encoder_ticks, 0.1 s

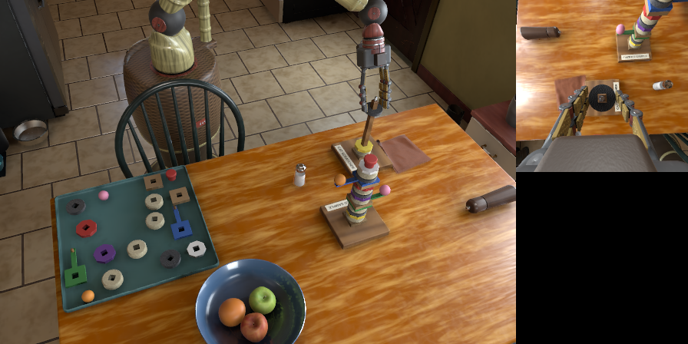R joints -31 29 22 65 -24 50 64, 741 324 244, 38 -14 -91, -33 -94 0, 57. Torso joints 166. Base. Camera 1381 -679 1130, -53 43 -73, 63 78 1
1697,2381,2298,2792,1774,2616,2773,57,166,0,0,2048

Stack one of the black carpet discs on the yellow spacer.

1697,2394,2323,2802,1752,2569,2803,47,166,0,0,2048
